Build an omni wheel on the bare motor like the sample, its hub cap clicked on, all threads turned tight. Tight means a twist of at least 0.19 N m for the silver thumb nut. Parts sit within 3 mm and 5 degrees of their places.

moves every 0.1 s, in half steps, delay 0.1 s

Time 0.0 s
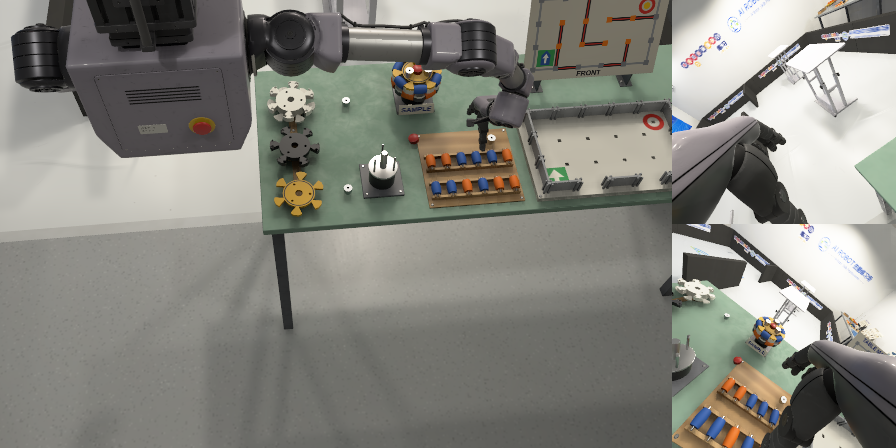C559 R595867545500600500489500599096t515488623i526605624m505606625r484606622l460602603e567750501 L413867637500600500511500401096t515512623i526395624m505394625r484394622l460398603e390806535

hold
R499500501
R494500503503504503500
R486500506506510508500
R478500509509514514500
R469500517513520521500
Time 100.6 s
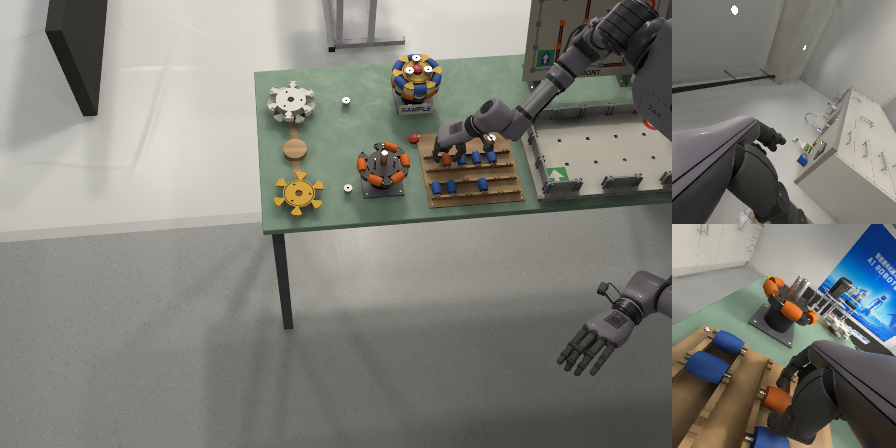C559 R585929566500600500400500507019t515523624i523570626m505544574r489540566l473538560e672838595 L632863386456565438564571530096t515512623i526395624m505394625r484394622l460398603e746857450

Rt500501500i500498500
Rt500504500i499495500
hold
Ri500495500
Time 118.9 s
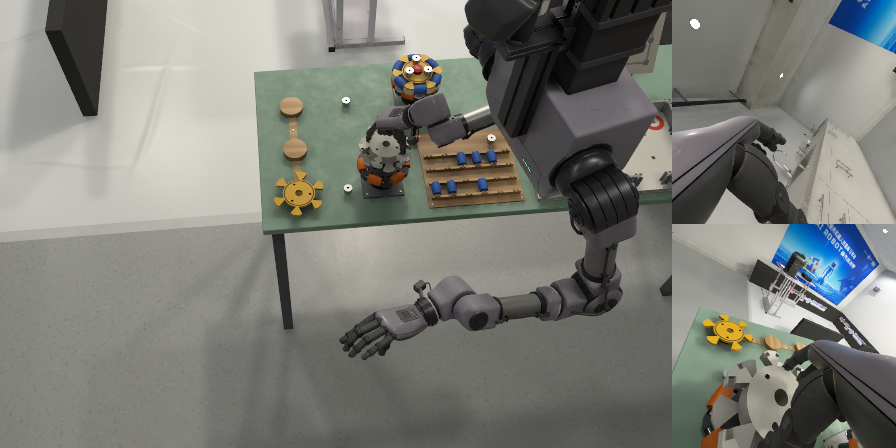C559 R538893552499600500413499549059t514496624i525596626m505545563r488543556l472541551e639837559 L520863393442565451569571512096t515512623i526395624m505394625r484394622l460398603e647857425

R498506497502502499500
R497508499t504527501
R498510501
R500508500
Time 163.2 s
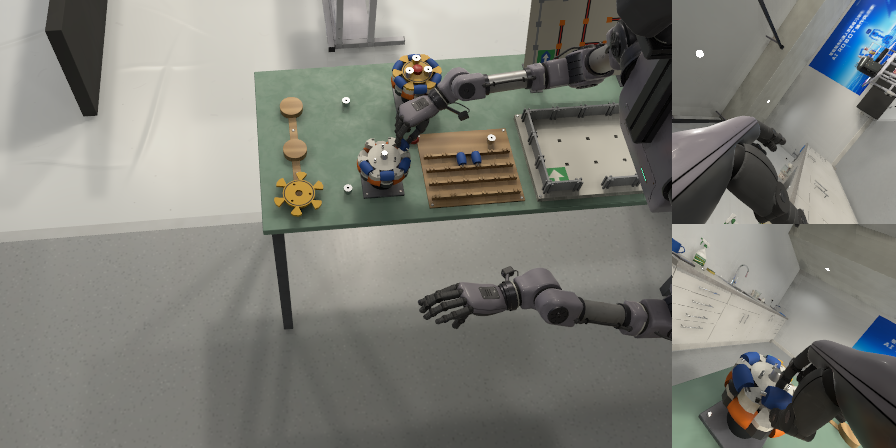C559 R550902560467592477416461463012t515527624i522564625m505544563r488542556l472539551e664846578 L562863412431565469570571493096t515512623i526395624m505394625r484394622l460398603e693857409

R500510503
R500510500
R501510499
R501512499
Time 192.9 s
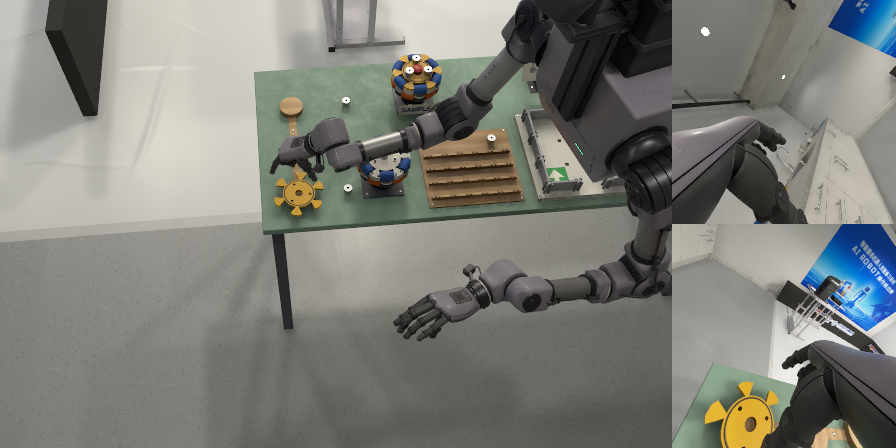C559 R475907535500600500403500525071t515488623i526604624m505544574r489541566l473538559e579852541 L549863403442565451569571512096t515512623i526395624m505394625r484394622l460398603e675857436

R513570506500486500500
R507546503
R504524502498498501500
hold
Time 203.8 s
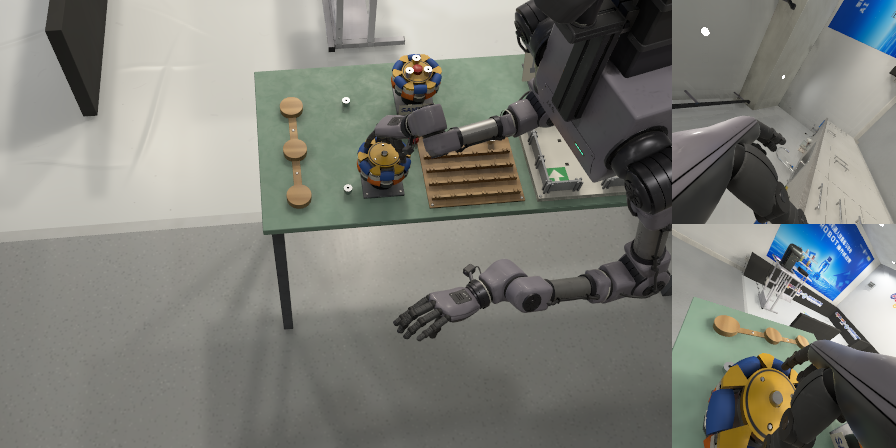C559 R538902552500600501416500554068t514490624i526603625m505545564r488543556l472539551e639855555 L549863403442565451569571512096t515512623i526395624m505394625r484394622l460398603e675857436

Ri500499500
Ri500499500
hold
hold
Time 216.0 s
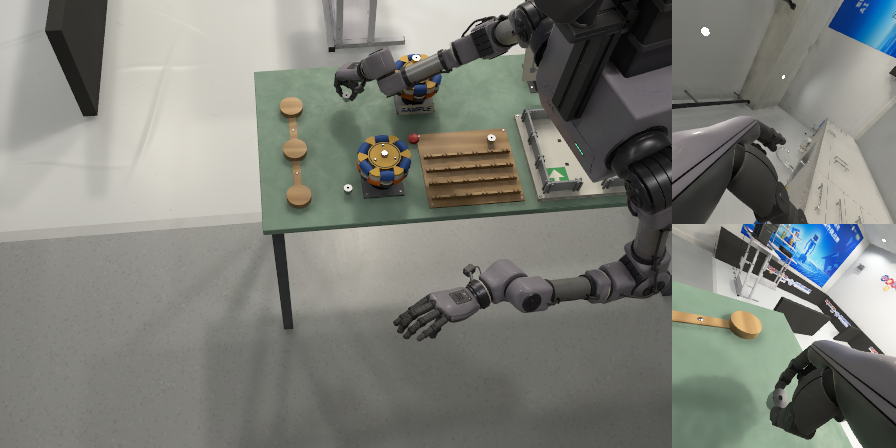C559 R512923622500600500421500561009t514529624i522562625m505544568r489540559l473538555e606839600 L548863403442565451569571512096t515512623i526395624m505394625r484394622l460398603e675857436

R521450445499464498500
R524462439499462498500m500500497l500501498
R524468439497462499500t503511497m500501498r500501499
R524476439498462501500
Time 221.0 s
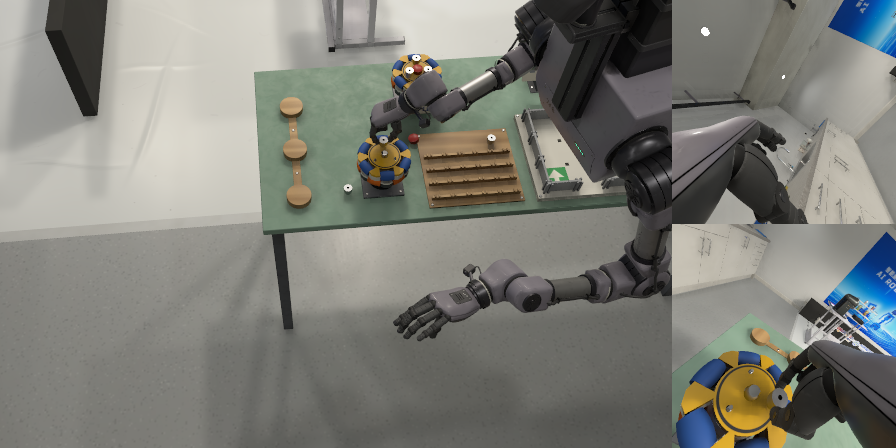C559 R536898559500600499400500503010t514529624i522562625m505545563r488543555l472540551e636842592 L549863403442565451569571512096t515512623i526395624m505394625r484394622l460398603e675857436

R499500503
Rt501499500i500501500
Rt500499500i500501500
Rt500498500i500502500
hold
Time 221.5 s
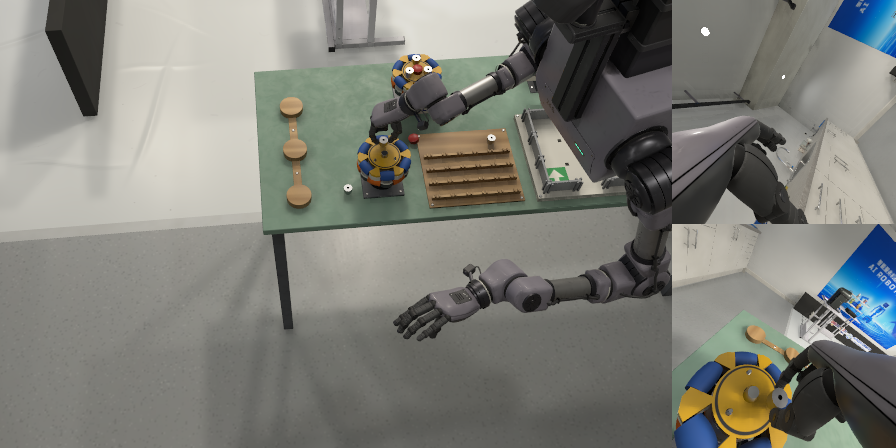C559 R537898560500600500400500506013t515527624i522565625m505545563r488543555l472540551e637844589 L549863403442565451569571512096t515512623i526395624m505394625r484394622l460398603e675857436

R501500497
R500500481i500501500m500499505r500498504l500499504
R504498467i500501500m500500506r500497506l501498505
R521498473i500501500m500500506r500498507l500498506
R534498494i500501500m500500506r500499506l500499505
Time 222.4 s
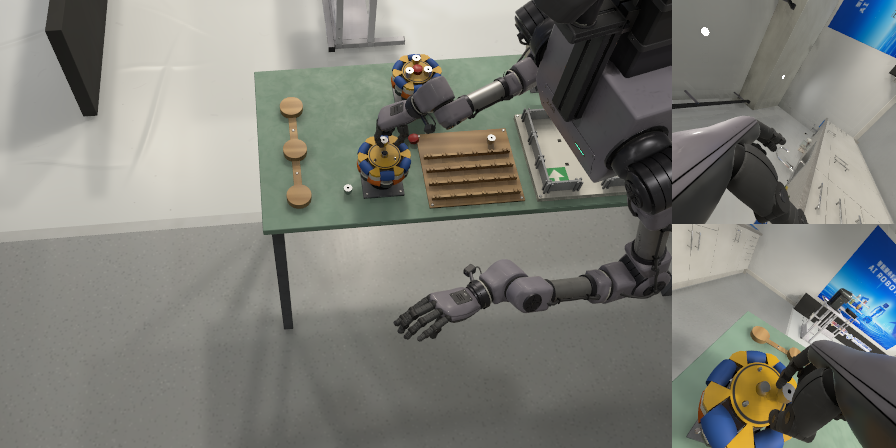C559 R540898557500600499400500505015t514526624i522568626m505544573r489540565l473538559e641845585 L549863403442565451569571512096t515512623i526395624m505394625r484394622l460398603e675857436

R518502538500502500500
R523502526i500494499
R481504511i499493499
R436504499i499491499
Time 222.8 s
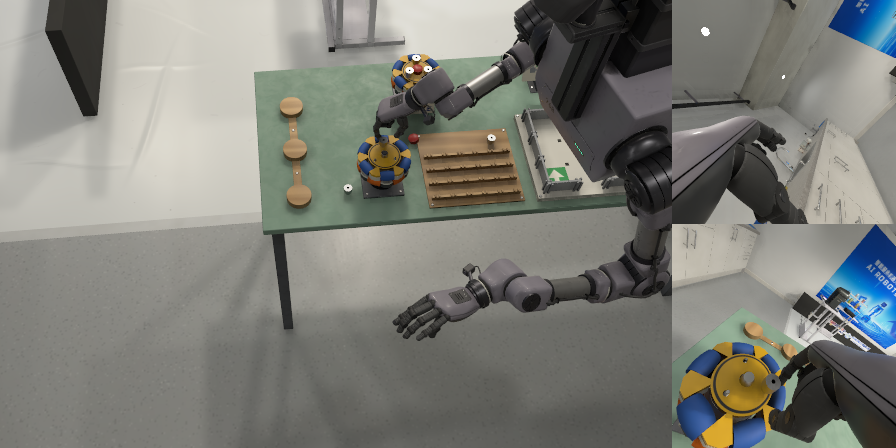C559 R541898564500600500400500506018t514526624i523573626m505543574r489541566l473538559e640838596 L548863403442565451569571512096t515512623i526395624m505394625r484394622l460398603e675857436

R448500485i500496499
R493498476i500501500
R515502467
R507502461500502500500t503500501
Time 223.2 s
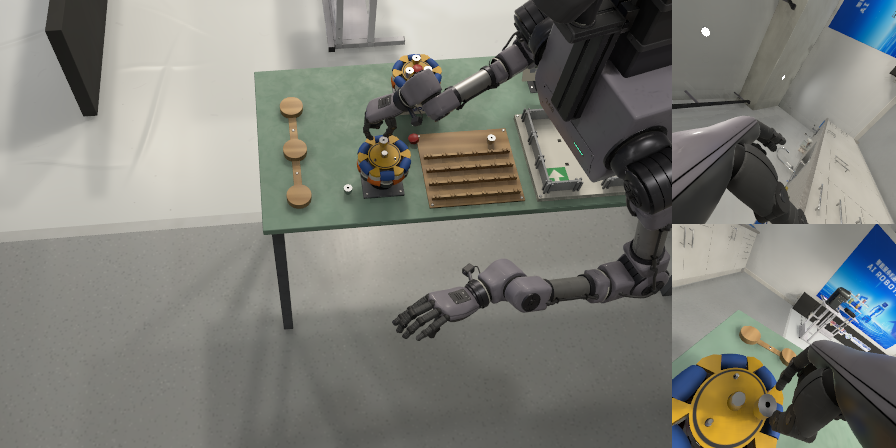C559 R533898562500600500400500506014t512526624i522565625m505543574r489541566l473538559e634843592 L548863403442565451569571512096t515512623i526395624m505394625r484394622l460398603e675857436

R484500463t504501500
R480498475t505504500
R519496489t504506499
R563498499t502507499
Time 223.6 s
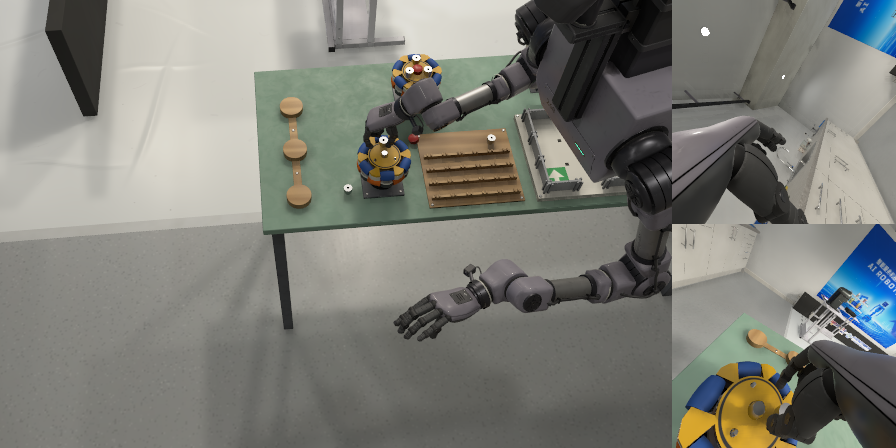C559 R533899555500600499400500507020t515521625i522567625m505543574r489541566l473538559e634849581 L549863403442565451569571512096t515512623i526395624m505394625r484394622l460398603e675857436

R553502514t500503500
R508500525t499500500
R483498534t498499500
R495498543502502499500
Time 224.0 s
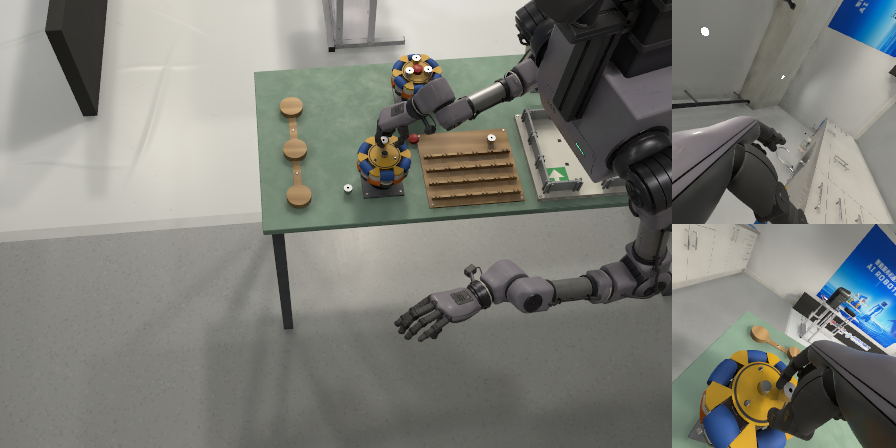C559 R540898556500600499400500507014t516527624i522568626m505543574r489541566l473538559e641845585 L549863403442565451569571512096t515512623i526395624m505394625r484394622l460398603e675857436

R518500538t499499500
R523502526
R480504512i499492499
R437504501i499491498
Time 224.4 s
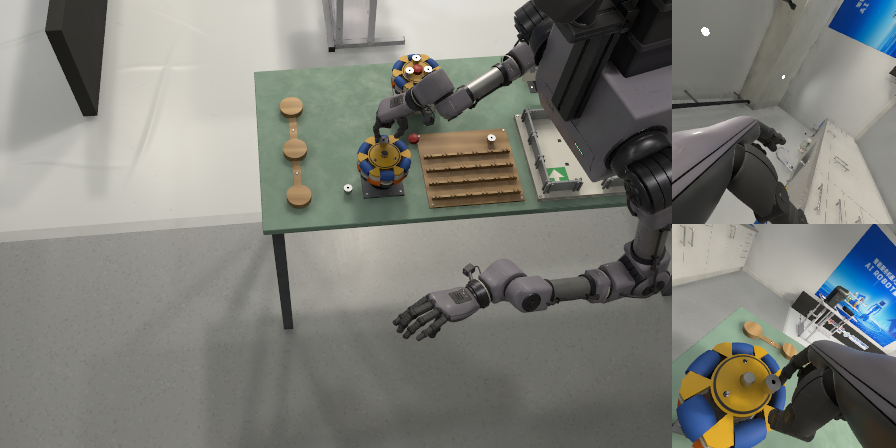C559 R541898564500600500400500508018t515526624i523573626m505543574r489541566l473538559e640839595 L548863403442565451569571512096t515512623i526395624m505394625r484394622l460398603e675857436

R448500487i500495499
R492500475i500501500
R515502467
R504500460
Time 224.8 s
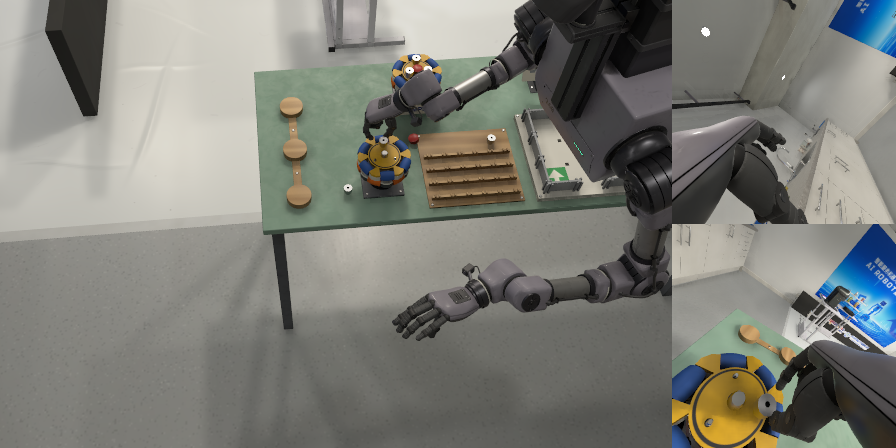C559 R534899562500600500400500508014t512525624i522565625m505543574r489541566l473538559e634844591 L548863403442565451569571512096t515512623i526395624m505394625r484394622l460398603e675857436

R484498465t504501500
R480498475t505504500
R519498489501502502500t504507499
R563498499t502508499
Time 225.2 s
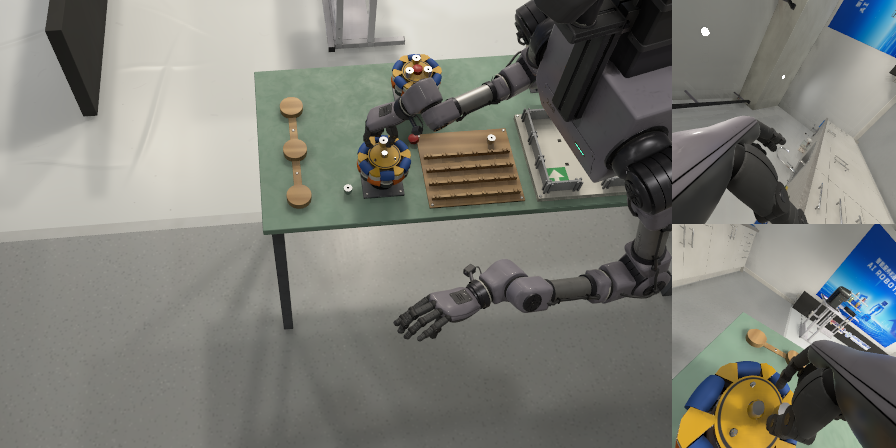C559 R533899555500600500400500508020t515520625i522567625m505543574r489541566l473538559e634849581 L549863403442565451569571512096t515512623i526395624m505394625r484394622l460398603e675857436

R552500513t500503500
R507500524t498499500
R483498534
R495500543
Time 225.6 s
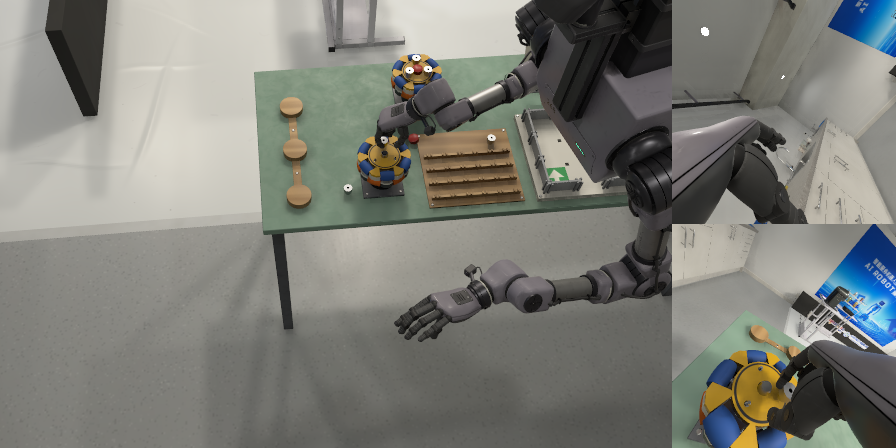C559 R540898556500600500400500508014t517527624i522568626m505543574r489541566l473538559e641846583 L549863403442565451569571512096t515512623i526395624m505394625r484394622l460398603e675857436

R518502538
R523502526499502498500
R481504514i499493499
R437504504i499491499
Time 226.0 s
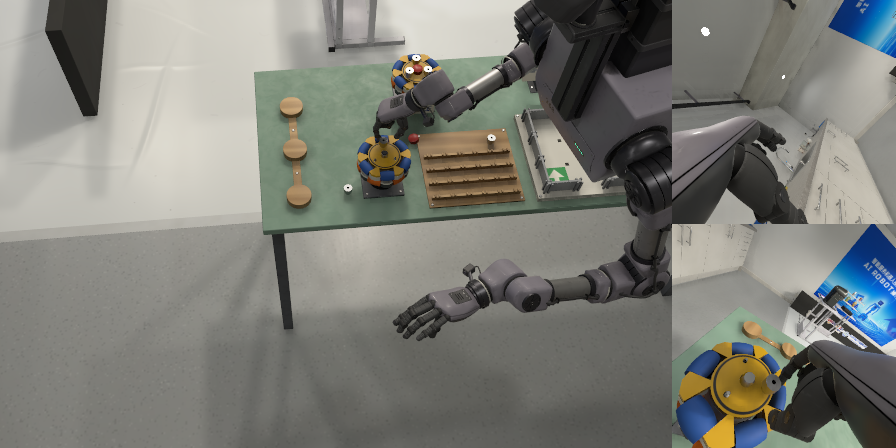C559 R541898564500600500400500509018t515525624i523573626m505543574r489541566l473538559e640839594 L548863403442565451569571512096t515512623i526395624m505394625r484394622l460398603e675857436

R448500487i500495499
R492498475i500501500
R517502466
R504500460500502500500
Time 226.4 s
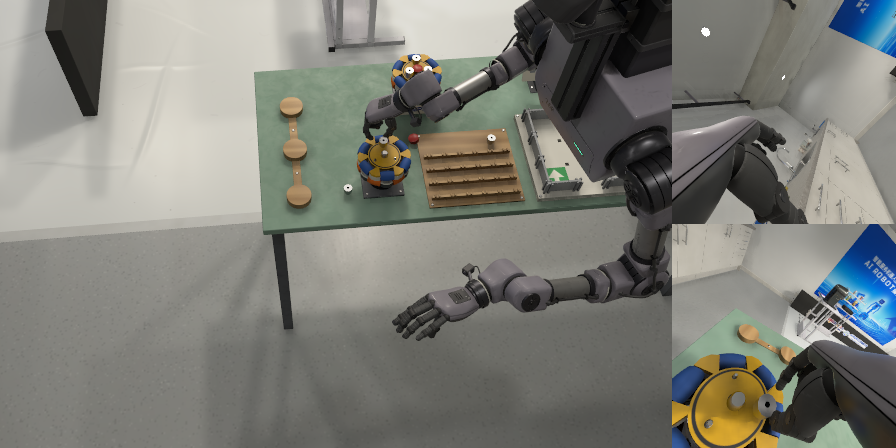C559 R534899562500600500400500509014t513526624i522565625m505543574r489541566l473538559e634844591 L548863403442565451569571512096t515512623i526395624m505394625r484394622l460398603e675857436

R483498464t504501500
R478498476
R520498488t504506500
R563498497t502508500
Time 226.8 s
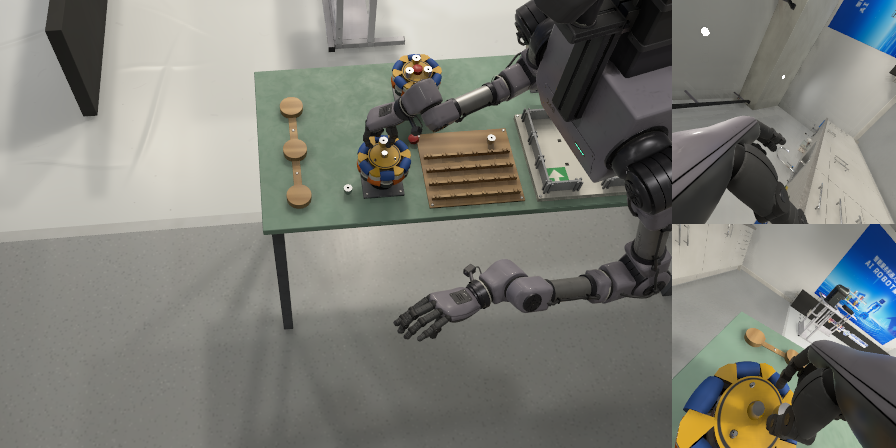C559 R533899556500600500400501510020t515520625i522567625m505543574r489541566l473538559e634850580 L549863403442565451569571512096t515512623i526395624m505394625r484394622l460398603e675857436

R552500513t500503500
R507500524t498500500
R481498535
R494500544
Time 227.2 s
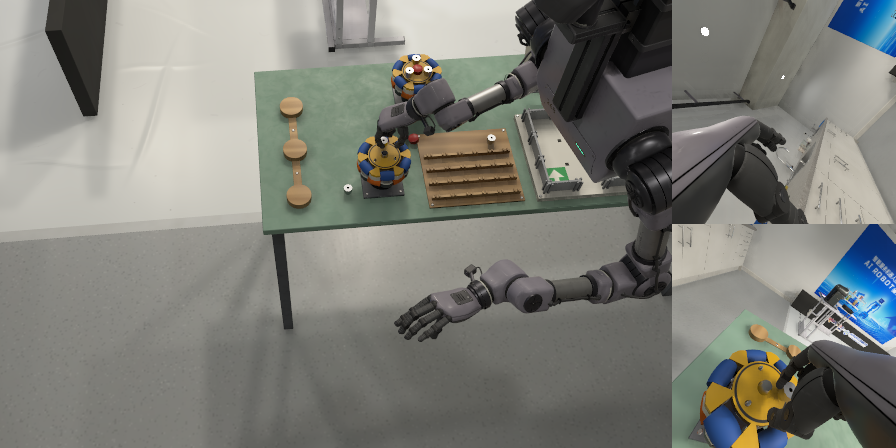C559 R540899556500600499400500509014t516527625i522568625m505543574r489541566l473538559e641846583 L549863403442565451569571512096t515512623i526395624m505394625r484394622l460398603e675857436

R518500538502502499500
R529502525i500495500
R522502510500502500500i499493499
R511502503i499490499
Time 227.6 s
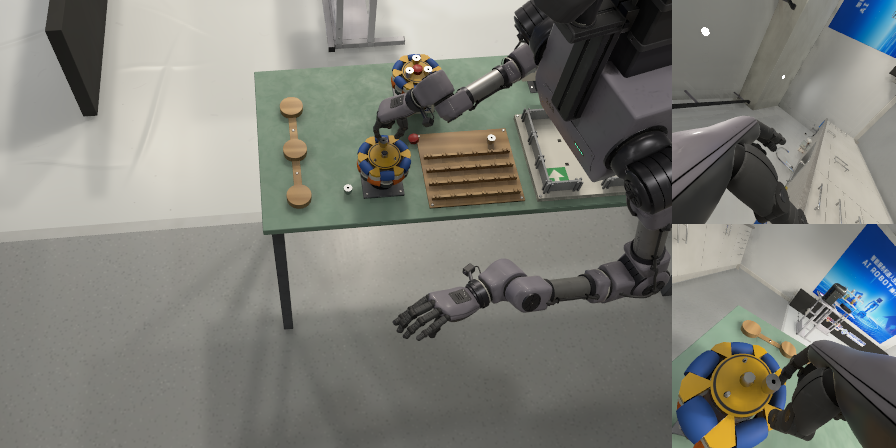C559 R542898564500600500401500510018t515526625i523574626m505543574r489541566l473538559e641840593 L548863403442565451569571512096t515512623i526395624m505394625r484394622l460398603e675857436

Ri499491498
hold
Ri499494499
R495500499i500496499
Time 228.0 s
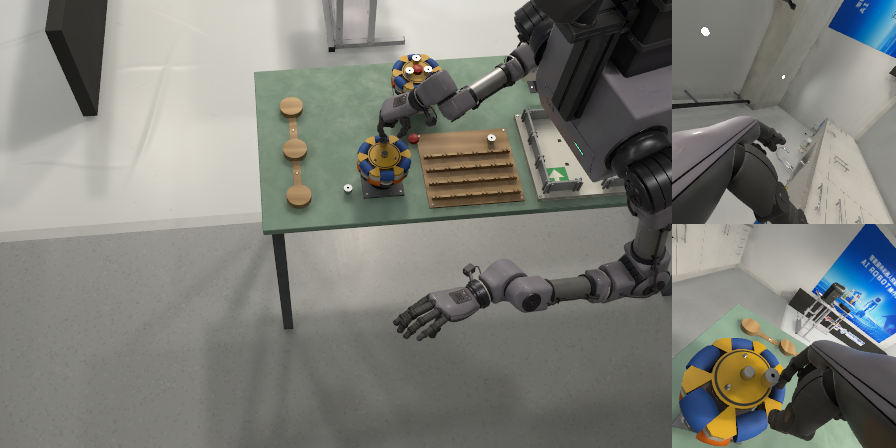C559 R543899564500600500401500511014t515526625i522566625m505543574r489541566l473538559e642839594 L548863403442565451569571512096t515512623i526395624m505394625r484394622l460398603e675857436

R458502500
R426502498i500499500
R447500486i500503501
R493500476i500504501
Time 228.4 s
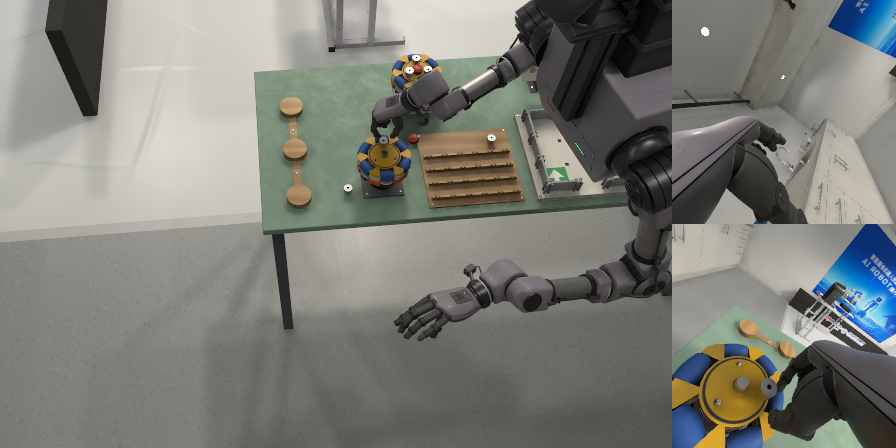C559 R535899564500600500401500511012t515526625i522562625m505543574r489541566l473538559e635842593 L549863403442565451569571512096t515512623i526395624m505394625r484394622l460398603e675857436

R514502466i500504501
R501500460t503501500
R480498468i500502500
R478498479t503504499
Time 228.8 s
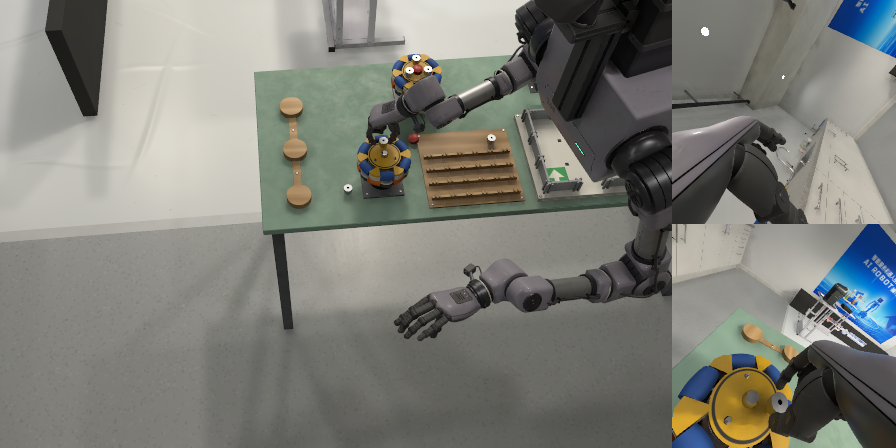C559 R535899558500600500401500511018t513522625i522567626m505543574r489541566l473538559e636848584 L549863403442565451569571512096t515512623i526395624m505394625r484394622l460398603e675857436

R520498490t502506499
R563498497500502500500t500506499
R554500512500502500500t499502500
R507500524t499500500
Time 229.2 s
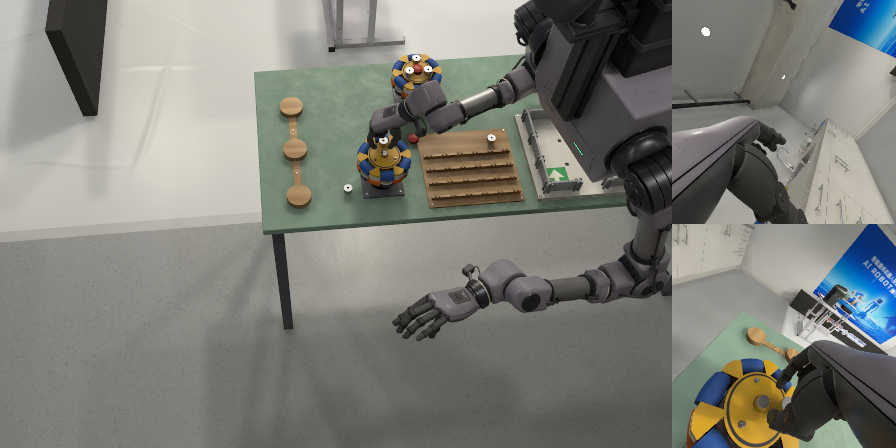C559 R538899555500600500401500511015t516526624i522568626m505543574r489541566l473538559e640848578 L548863403442565451569571512096t515512623i526395624m505394625r484394622l460398603e675857436

R484498535t499498500
R495500543
R511502533
R514502515i500495499
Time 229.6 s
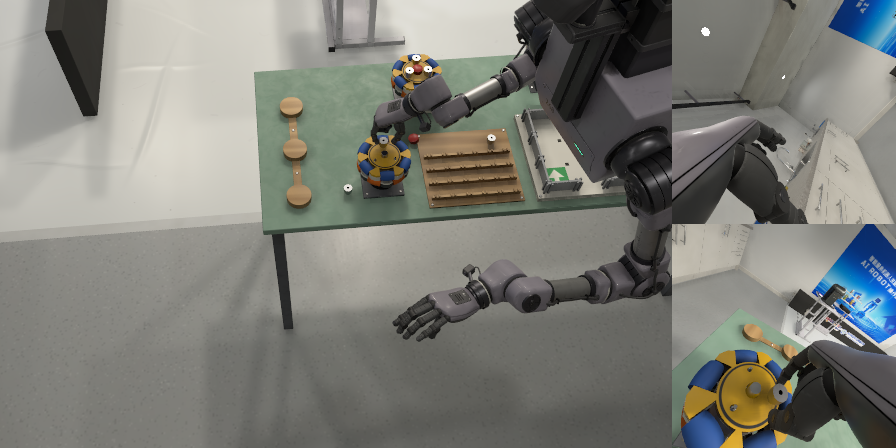C559 R539898561499600500401500511017t515525624i523572626m505543574r489541566l473538559e640844588 L548863403442565451569571512096t515512623i526395624m505394625r484394622l460398603e675857436

R513502506i500494499
R515502505i499492499
R516502507i499490498
R509502504i499489498
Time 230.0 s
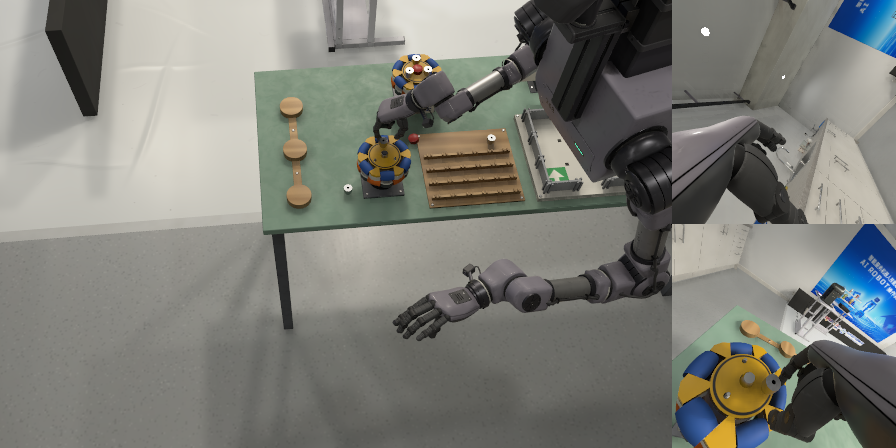C559 R541898563500600500401500511018t515525624i523573626m505543574r489541566l473538559e641841592 L548863403442565451569571512096t515512623i526395624m505394625r484394622l460398603e675857436

R467502504i499489498
R430502500
R446500488500500500500
R490500476500502500500i500503501
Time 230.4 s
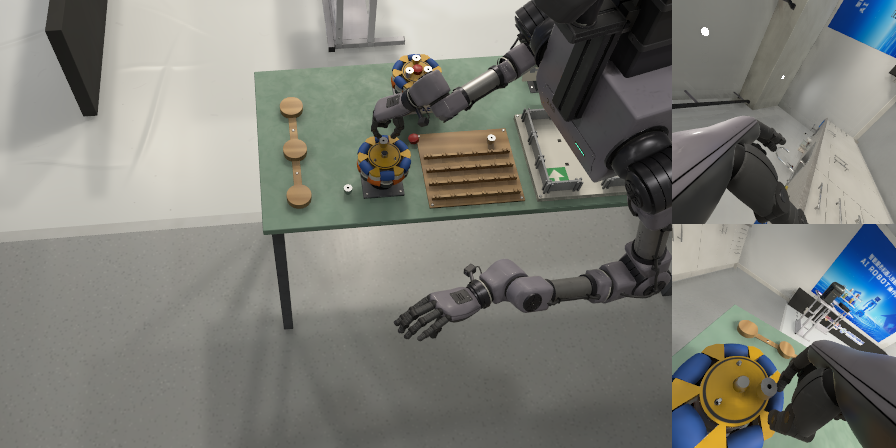C559 R536899564500600500401500511013t515525624i522562624m505543574r489541566l473538559e635842593 L549863403442565451569571512096t515512623i526395624m505394625r484394622l460398603e675857436

R513502464i500505501
R502500461t502501500i501505501
R480498468t502503500
R478498479i500502500
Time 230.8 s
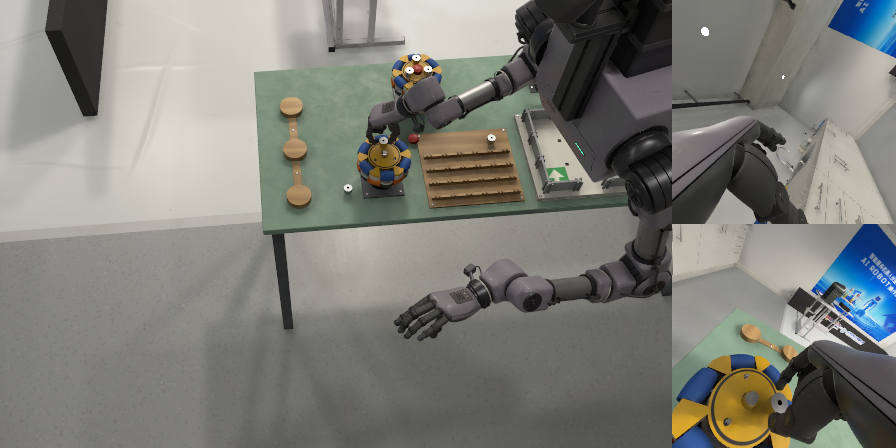C559 R535899558500600500401500512018t513522625i522566625m505543574r489541566l473538559e636848583 L549863403442565451569571512096t515512623i526395624m505394625r484394622l460398603e675857436

R518498487t501506500
R562498495t501508499
R551500511t500504499
R508500525500502500500t499500500
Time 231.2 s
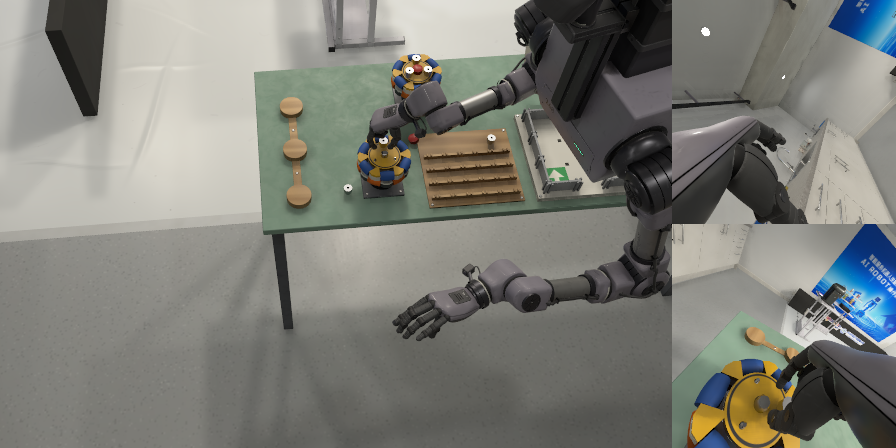C559 R538899555500600500401500512014t516526625i522568625m505543574r489541566l473538559e640849578 L548863403442565451569571512096t515512623i526395624m505394625r484394622l460398603e675857436

R484498535t499498500
R494500541
R510502531i500497500
R515502517
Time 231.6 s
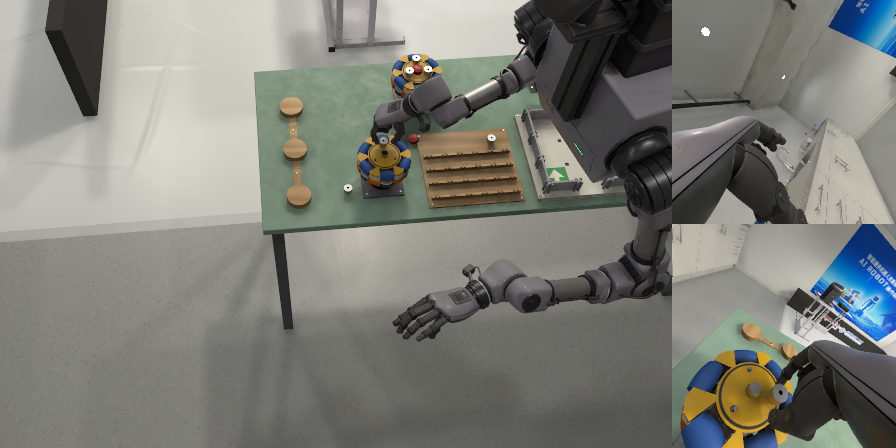C559 R539899561499600500401500513017t515526624i523572626m505543574r489541566l473538559e640844587 L548863403442565451569571512096t515512623i526395624m505394625r484394622l460398603e675857436

R515502505i499494499
R515502505i499493499
R515502505i499491498
R508502505i499490498
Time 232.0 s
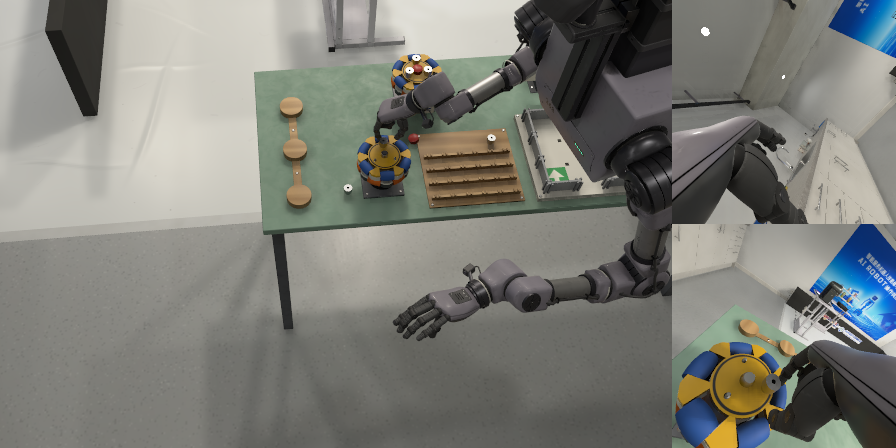C559 R541899563500600500401500513018t515526624i523573627m505543574r489541566l473538559e641841591 L548863403442565451569571512096t515512623i526395624m505394625r484394622l460398603e675857436

R467502504i499490498
R430502500i499492498
R444500489
R491500477i500503501
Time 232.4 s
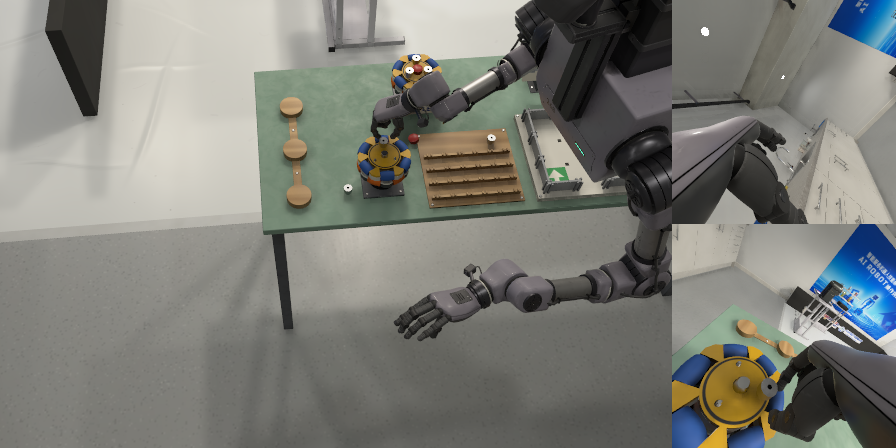C559 R536899564500600500401500513012t515526624i522563624m505543574r489541566l473538559e635843592 L549863403442565451569571512096t515512623i526395624m505394625r484394622l460398603e675857436

R514502466i501506501
R503500458
R481498465498502501500t503502500i500503501
R478498479t503504500
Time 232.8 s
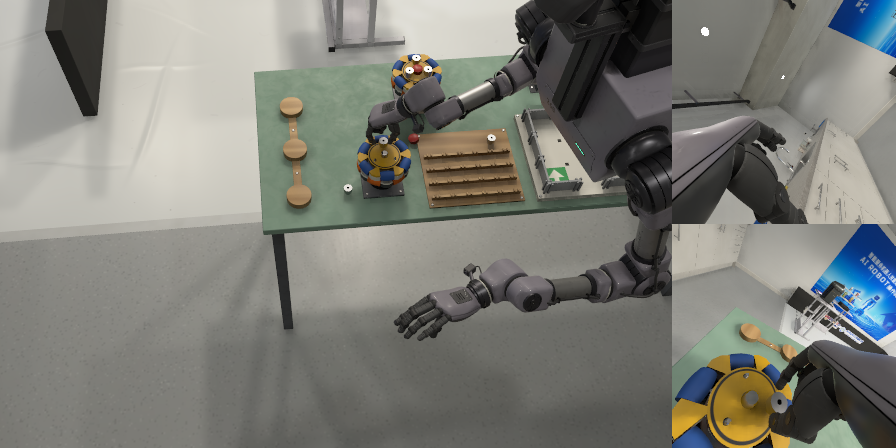C559 R535899558500600500401500513018t513522625i522567625m505543574r489541566l473538559e636848583 L549863403442565451569571512096t515512623i526395624m505394625r484394622l460398603e675857436

R519496489t503506499
R562496495t501506499
R553500510t500503500
R509500523t499500500
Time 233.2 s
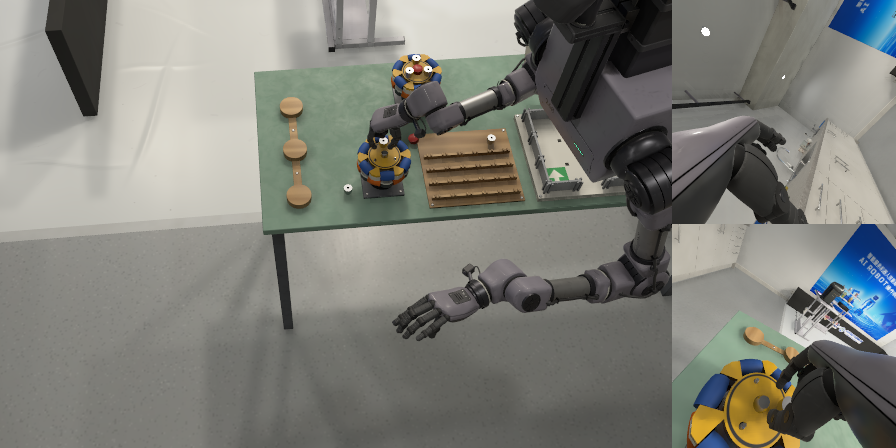C559 R538899555500600500401500514015t516526624i522568626m505543574r489541566l473538559e641849577 L548863403442565451569571512096t515512623i526395624m505394625r484394622l460398603e675857436

R486498534t499499500
R494500541502502499500
R509502534t499499500i500498499
R515502517
